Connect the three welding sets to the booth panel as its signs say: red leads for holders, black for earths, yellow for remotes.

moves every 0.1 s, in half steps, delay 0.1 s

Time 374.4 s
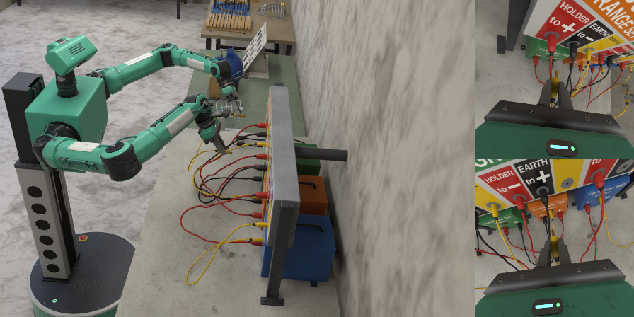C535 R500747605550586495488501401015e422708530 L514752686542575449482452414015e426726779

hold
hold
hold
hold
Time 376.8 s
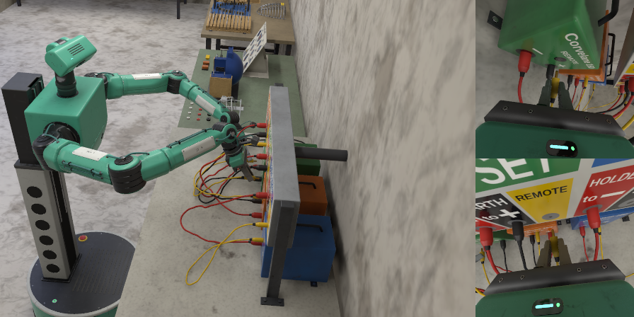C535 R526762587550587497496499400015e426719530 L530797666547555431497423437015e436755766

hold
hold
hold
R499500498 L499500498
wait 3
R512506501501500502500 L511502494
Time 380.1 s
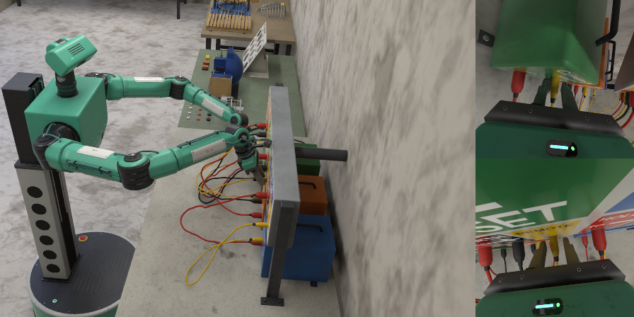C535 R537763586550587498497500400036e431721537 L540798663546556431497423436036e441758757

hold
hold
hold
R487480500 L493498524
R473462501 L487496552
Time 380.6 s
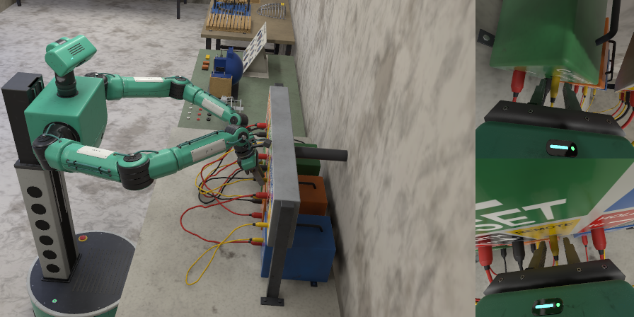C535 R537763586549587498496500400036e431721536 L540798664546556431497423436036e440758758

R462452502 L477504579e468504554
R456458503 L468512588e456504565
R451466502 L461510596
R444472501e473478471 L454498600498500501500
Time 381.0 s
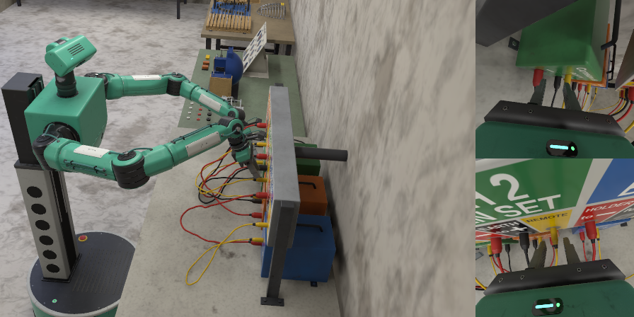C535 R529754587550587498496500400036e426716532 L535799680546556431497423436036e431759772

R435472501 L449482596
R429472504501496502500 L446470589500500500500
R424478507501486502500 L440460566505500502500
R422484508500474500500 L439450539509502500500
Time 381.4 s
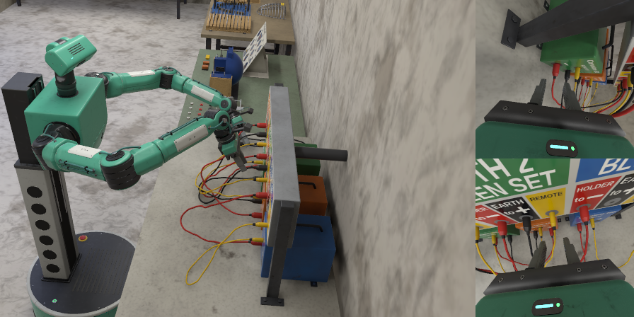C535 R516747587549587499499500400036e419713524 L525794700547556431497423436036e418756787

R425492509500466500500e461504457 L441448513513502500500e465452532
R435500510500462500500 L447452495514502501500
R446506513500462500500 L454458482514502501500
R450510513501462502500 L457462475516502500500
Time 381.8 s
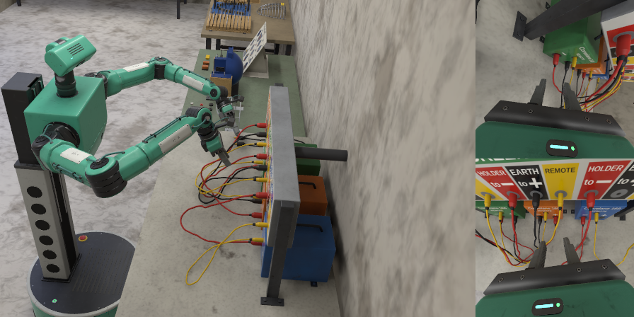C535 R502746589549587510520500402036e413714517 L514785703546561436496429430036e413749792

R452512512501462502500 L457462471516500500500
R450512513500462500500 L459460466516500500500
R453514514500462500500 L461460462516502500500
R456516515500462500500e484514483 L463462461516502500500
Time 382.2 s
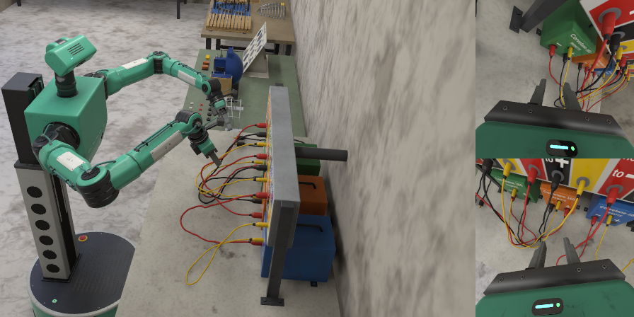C535 R491748593543587524549500413036e407720510 L505775696546569444496439421036e413741792

R458518516500462500500e485514485 L466464459516502500500
R461516516500462500500e489514488 L469466455517502502500
R463518515500462500500 L472466452517500502500
R463520515500462500500 L475466450517500502500e538460461
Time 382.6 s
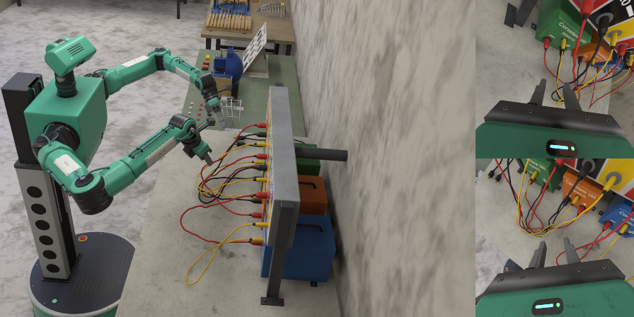C535 R483751596535587535572500430036e404723507 L498768687544576453496449414036e419734787

R465524515500462500500 L478470446516502500500e537460459
R466524516500462500500 L481472444516502500500e541458450
R468524517500462500500 L485474442517500502500
R470522516500462500500 L487474441517500502500
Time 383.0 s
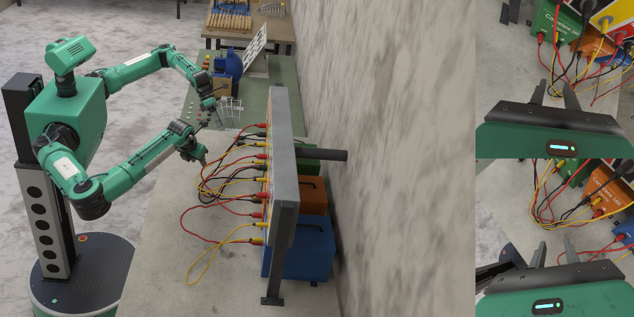C535 R477756599525587543586500450036e404726506 L494762678544581461495458409036e425727780

R472524515501464502500 L487478443516500500500
R475522516501468502500 L489478447514500501500
R480518513500472500500 L490482456513500502500
R484514509500480500500 L492488468510502501500
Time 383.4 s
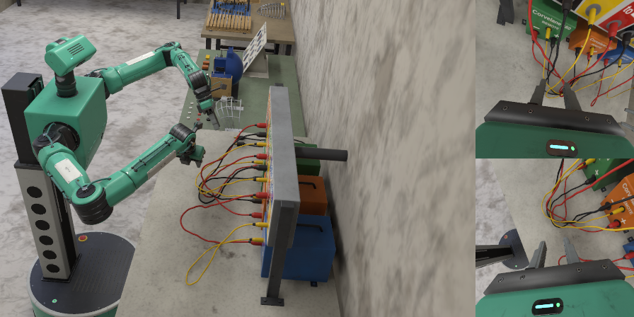C535 R471761603511587549597501476036e405731506 L491757664542586472496471404036e434718765

R491508505500490500500 L496494484
R495504503500496500500 L497498495
hold
hold
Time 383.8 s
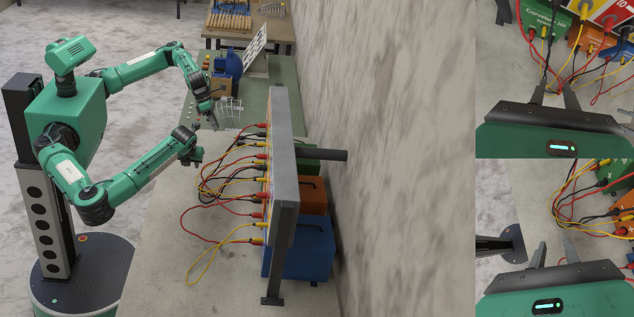C535 R469762603507587549599501484036e406731507 L491755661542587474495474404036e436717762

R498500501
B501506503
B504515509
B507527516
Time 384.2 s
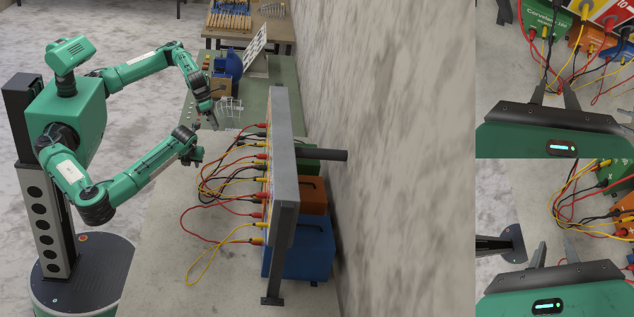C535 R470762605507586550599501484036e406731508 L491755662542587475496474403036e436717763

B509537523
B511546529
B512554533
B513559536
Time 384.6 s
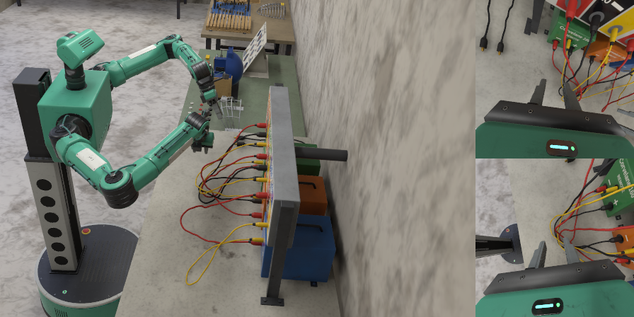C535 R479762637503587550600501493036e424731535 L495755697544587478504474404036e430717793

B514563539
B515566541
B515565540
B514564540
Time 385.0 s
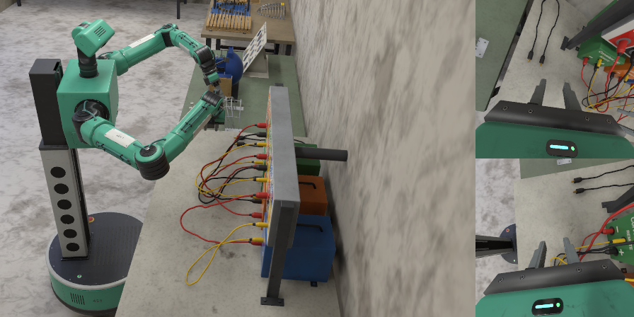C535 R486762682497587550600501505036e444731574 L495756743546587484516474405036e420717830

L496500500 B513560538
B512555534
B511546529
B509538523
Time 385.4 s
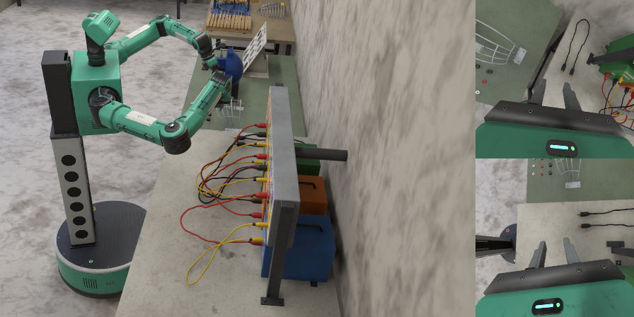C535 R488762722492587549599501515036e457731609 L490755783548587488525473407036e407717862

B507527517
B504516510
hold
hold
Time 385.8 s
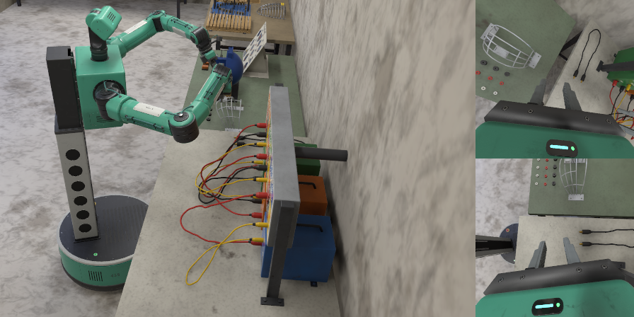C535 R487762735490587548598501518036e461731621 L488756796548587490528473408036e402717872

hold
hold
hold
hold
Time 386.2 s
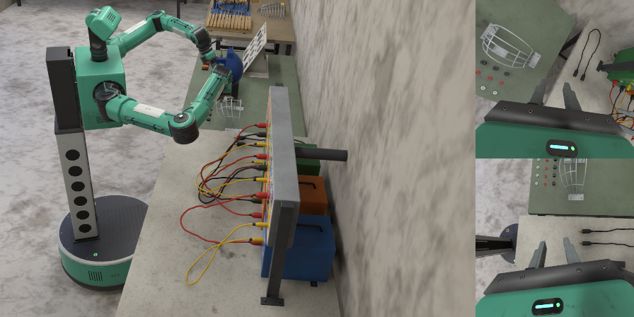C535 R488762734490587549598501518036e461731621 L488755795548587490528474408036e402717871

hold
R492504502500492500507 L490504494502500499507
R485508506500482500500 L484506491504500500500
R478512510500474500500 L479508486504502500500
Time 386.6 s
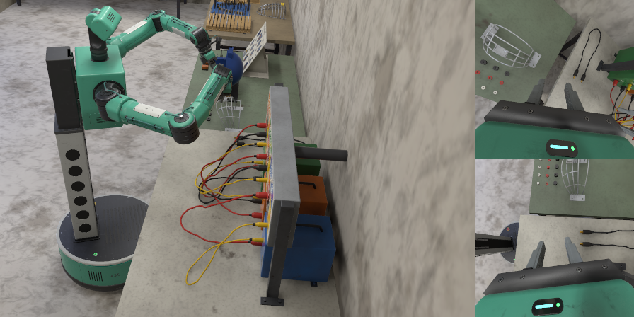C535 R486763734487587548597501524043e461732622 L487756794548587491528475407043e402717871

R477516508500470500500 L476512481504502500500
R480520509500466500500 L475516479507502501500
R484522509500464500500 L478516480507502501500
R493526508500464500500 L482518480507502501500
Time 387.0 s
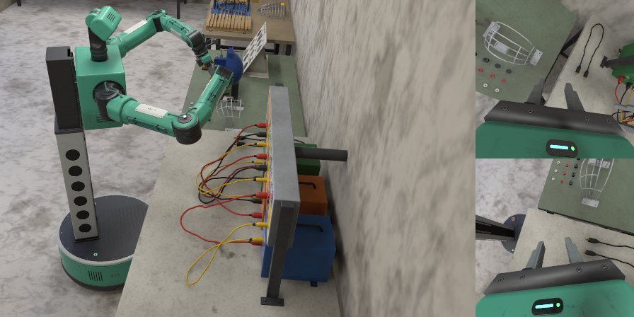C535 R483766736477587545590501544043e463734625 L483758791548588494527479406043e403716871

R499530507500464500500e517514527 L486522478507502501500
R510532506502464499500e517508532 L490524478506502499500
R518534504501464497500e517516532 L496524480506502499500
R526538502499464498500e520518541 L502530478507502501500
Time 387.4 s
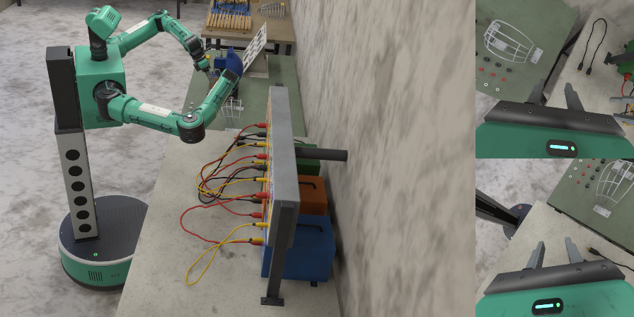C535 R484773737465586536573501569043e468738632 L480764786548588498525484405043e407716867

R532540501500464500500 L509528479506502499500
R538544498500464500500 L512534480506502499500
R542542498499464498500 L515530481506502499500e525502475
R546544498499464498500 L516532480505502502500
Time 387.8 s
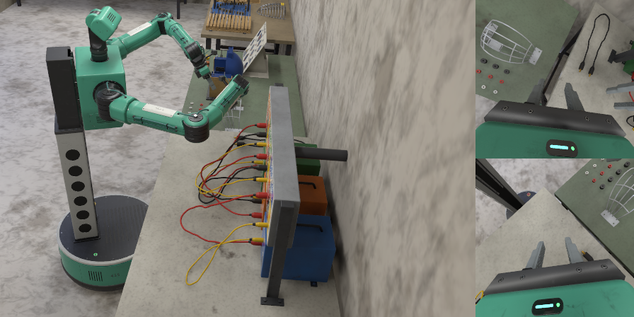C535 R493782737456586526552501586043e472742642 L483770781548588502524489404043e412717862

R550546496499464498500 L520532482504502500500
R552546495500464500500 L522534481504502500500
R554548496500464500500 L523534479506502499500
R556548495501464497500 L523532476
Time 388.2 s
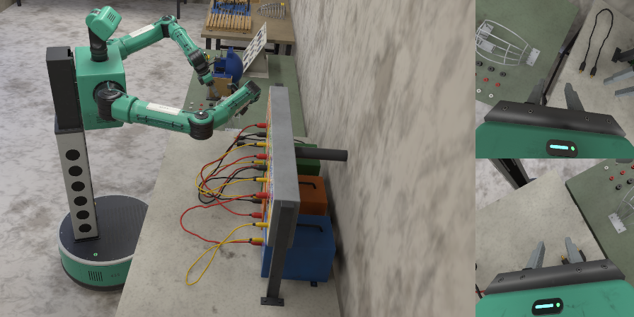C535 R504791736450586513527501596043e476746654 L488777777548588504523492403043e418720856

R557548492501464497500e513508570 L523532476504502498500
R555546493499466498500e510504574 L524530478
R552542495499468498500 L523528479503502501500
R543536495499474498500 L517522482
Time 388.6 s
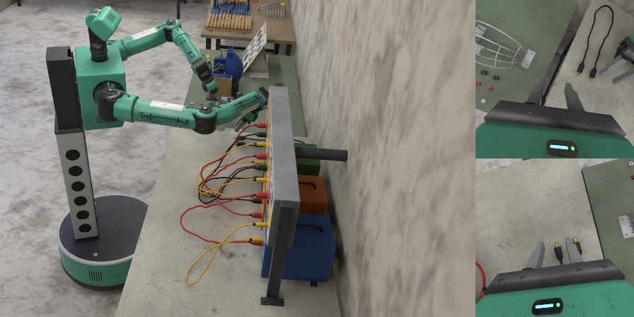C535 R516801735449586501502500600043e478748669 L494783772548588506522495403043e423723850

R531526495499482498500 L513514486
R514514497501490497500 L504508491
R504504500
hold
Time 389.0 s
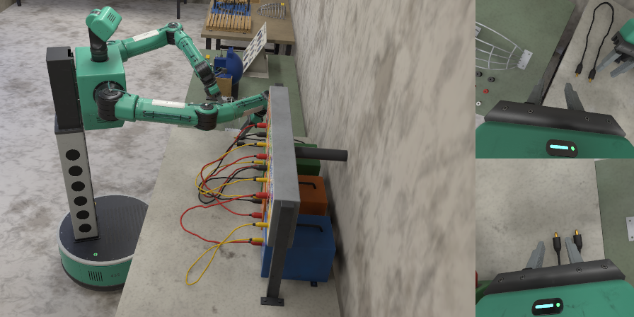C535 R521805734449586497493500600043e478750675 L496785770548588506521495402043e425724848

hold
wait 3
R496502502 L498500501
hold
R498500501
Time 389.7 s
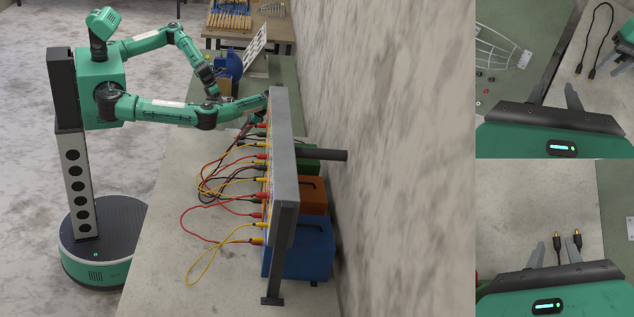C535 R521805734450586497493500600043e478750676 L496785771548587506521495402043e425724848

hold
R498500501
R496512500
R494534501500504500500
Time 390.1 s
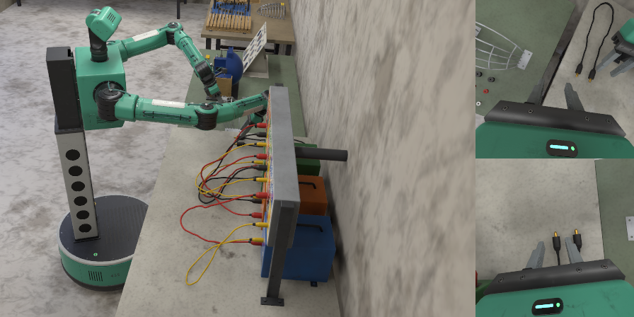C535 R521805735450586497493500600043e478750676 L496785771548587506521495402043e425724848

R493554499498506501500 L498502501
R493566499498506501500
R494562501499504498500e497526506
R496554500e499520510
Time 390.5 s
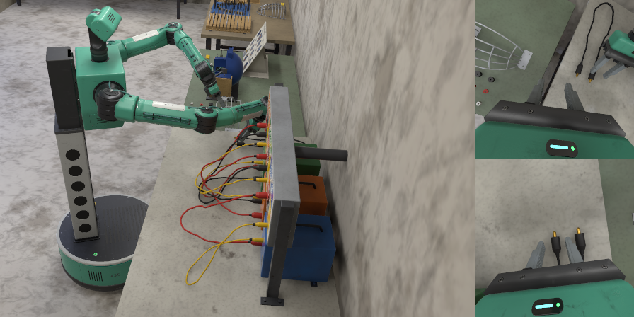C535 R520814735449586498497501600043e477755676 L496785771548587506521495402043e425725848

R497538499
R497528499
R498516501 L497500499
hold
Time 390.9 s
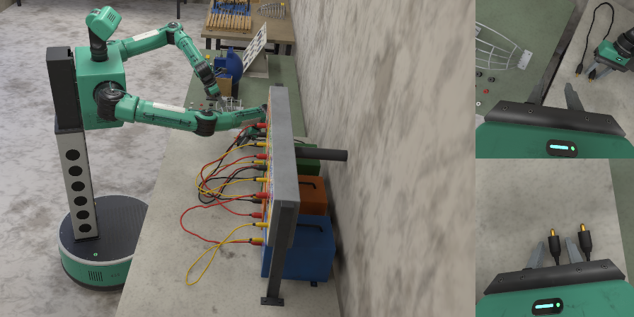C535 R520823734449586498497501600042e477758677 L496785771548587506521495402043e425724848

R498508501500500500460
R498508501500500500460
R498508501500500500467
hold
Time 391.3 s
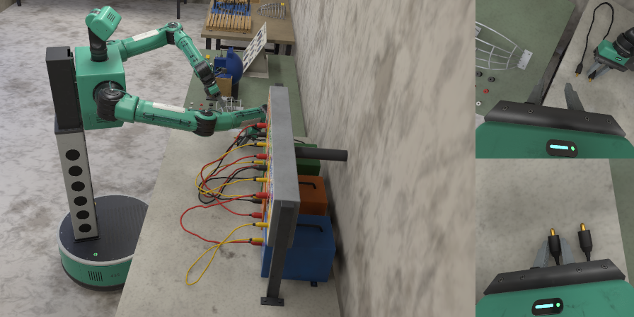C535 R520823734449586498497501600022e477759678 L496785771548587506521495402043e425724848

hold
hold
R496480500 L499502503
R496450502 L499502503502500499500
R497414504499504498500 L500502504
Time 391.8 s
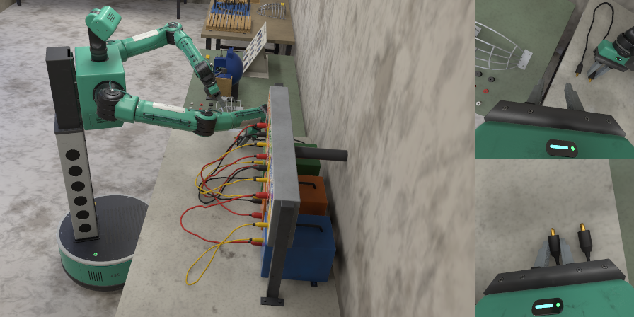C535 R520821735449586498497501600021e477757676 L496786771548588506521495402043e425724848

R496400505500510500500e506448486 L498502505
R492400511500522500500 L500506509
R486416521499532498500 L503508510502502499500
R480434527499538498500 L503508510
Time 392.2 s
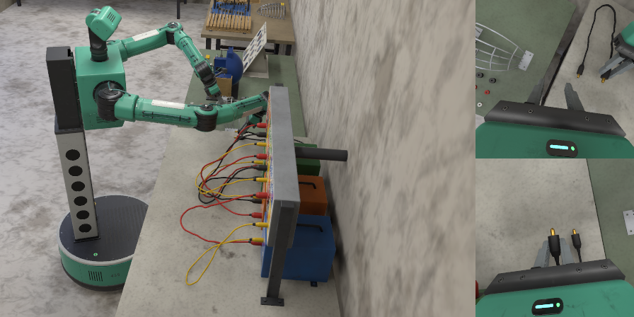C535 R519803736450587502506501600021e478749672 L496786772548587506521495402043e425725849

R471448527499538498500 L502506508
R462458527500538500500 L501504506
R454466525500538500500 L501504506e501496497
R449472519500540500500 L500504504502500499500
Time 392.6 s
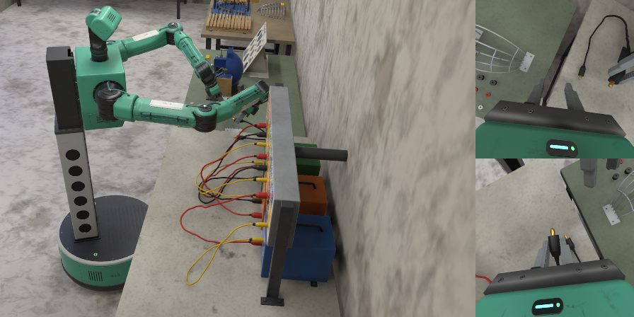C535 R513790743454588516536502593021e477745661 L497787774549587507521496402043e424725850

R449474511500540500500e490490444 L499502503
R451474506501540502500e489486442 L500502500
R451474502501538502500 L501502502
R451474497501538502500 L499502503
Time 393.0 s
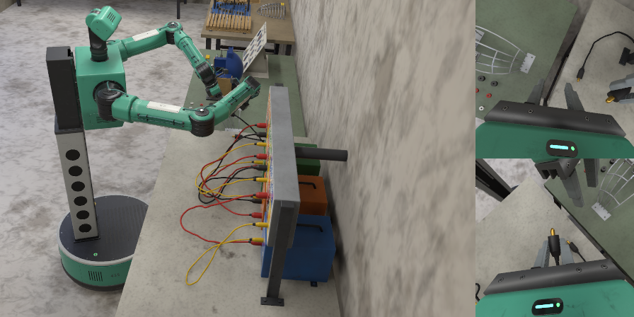C535 R504785745460588527559502581021e475743652 L498788775549587507521497402043e424725850

R450470495501538502500 L499502503
R450470495503538501500
R452468494502538499500 L500502500
R452468492500540500500
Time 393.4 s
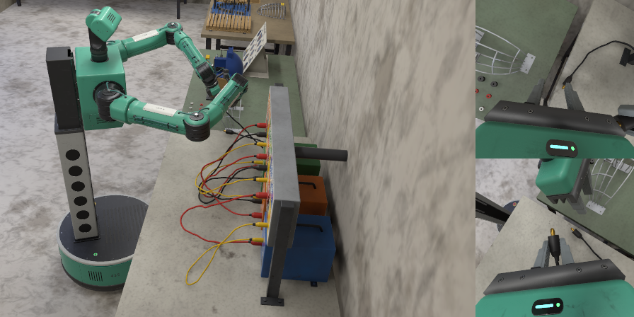C535 R492778744471587539581501558021e470740637 L498788775549587507521497402043e424725850

R451466493500540500500e478474455
R451464493501538502500e478470460 L498502501
R451462493501538502500 L500502500
R451462493500538500500
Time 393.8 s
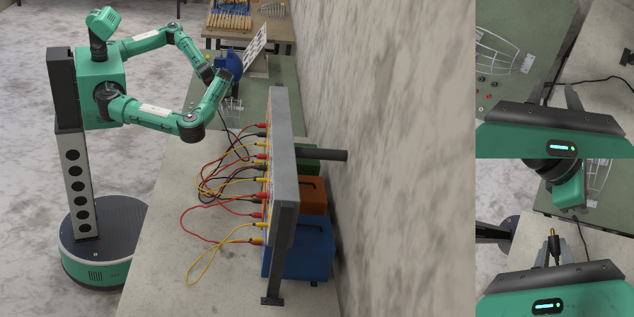C535 R483772743482587546593501536021e466736630 L498788775549587507520497402043e424725850

R449460494502538499500 L499500498503500501500
R449456494502540499500 L499500498
R452456494500540500500 L499500498500500500500
R450454495500538500500 L499500498
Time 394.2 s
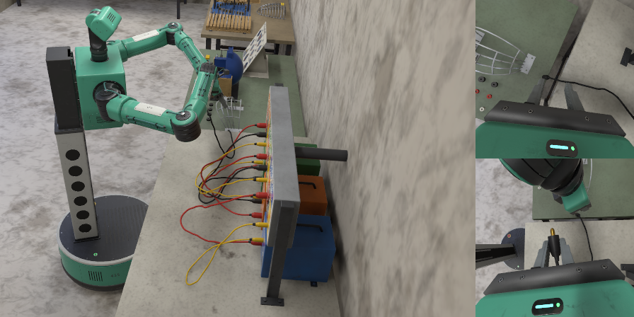C535 R472762741498587550600500504021e461728623 L499788774549587508520498402043e425725849

R448450496501538502500
R448448496501538502500e489450501 L499500498
R446446497500538500500e491442509 L500500496
R445444500500540500500e493440517 L500500496
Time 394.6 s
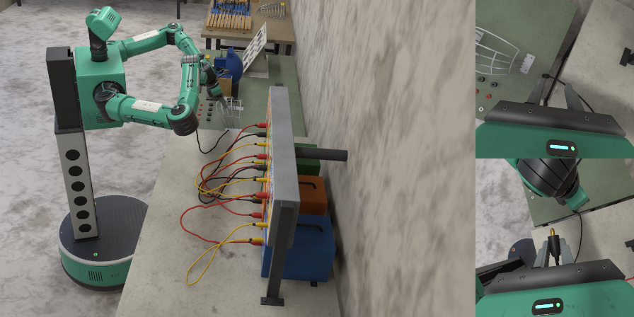C535 R462751740512587549597500476022e459718622 L499788774549587508521497402043e425725848

R444442501500540500500e494436526 L500498496
R442440502500540500500e490428533 L499498494
R440436503498538501500e487420539 L499498494
R441436505499536503500e483420541 L499498494
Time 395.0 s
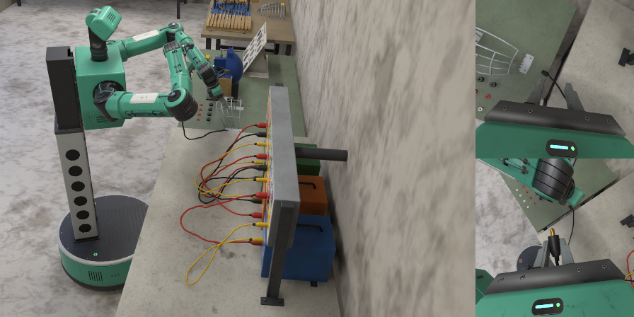C535 R450738740526586543586499449022e456703629 L499788773549587508521497402043e426725847

R443438508501534502500 L499496494
R451450506500530500500 L498498492
R463462504500522500500 L499498494
R479480502500512500500
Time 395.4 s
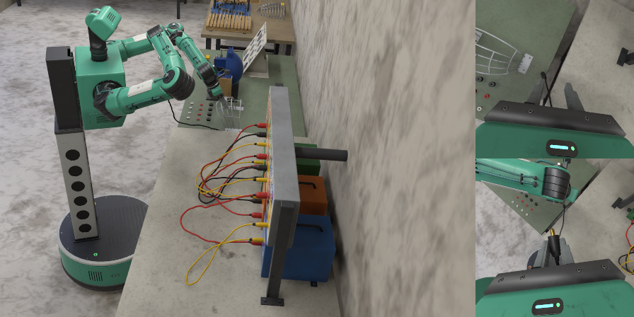C535 R440726742536586535571499430022e452688636 L500787771549587508520497402043e426725846

hold
hold
R499500498
hold
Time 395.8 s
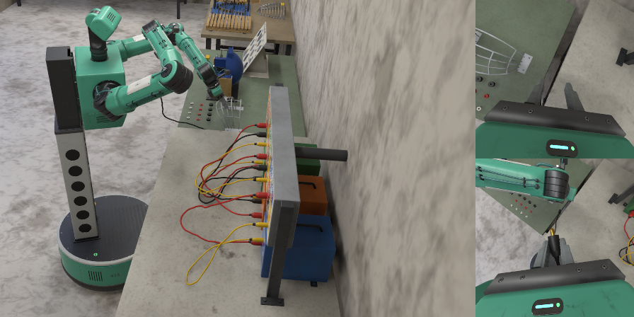C535 R439724742537586534569500428022e452687637 L500787771549587508521497402043e426725846

hold
hold
hold
hold
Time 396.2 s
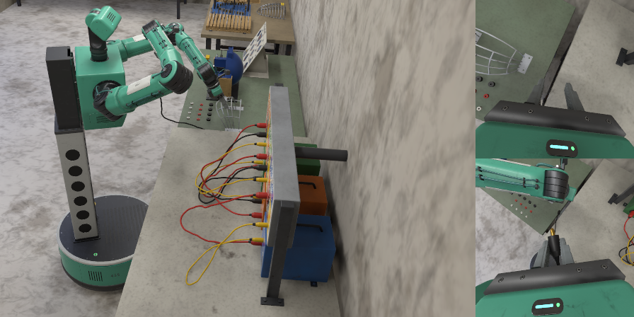C535 R439724742537586535569500428022e452687637 L500787771549587508521497402043e426724846

R504478495
R512454489
R517440484
R518436483e484494483
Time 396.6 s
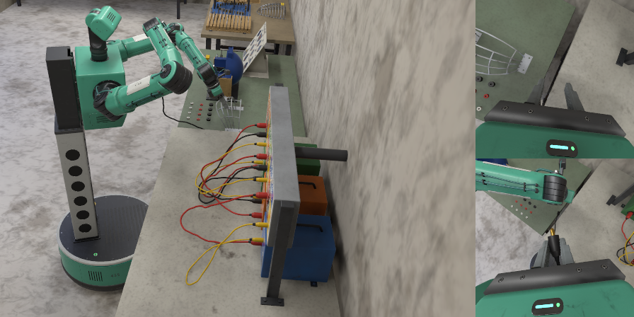C535 R441718740536587534569500428022e451687635 L500787771549587508521497402043e426725846

R520434482e485492485
R520434482e487492489
R519436481
R520440478
